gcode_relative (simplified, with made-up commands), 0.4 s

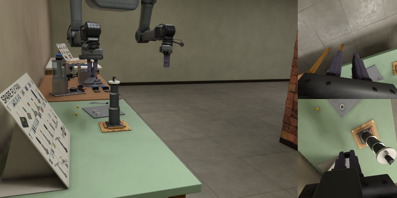R 418 -258 256, 0 0 -100, 44 90 0, 14. L 263 256 273, -1 0 -100, 74 -67 0, 27. Base. Camera 1653 -607 438, -86 46 -23, 47 88 3

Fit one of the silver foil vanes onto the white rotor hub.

T1 G91 G1 X62.2 Y48.2 Z22.4 A-0.3 B-0.1 C11.9 S0.0
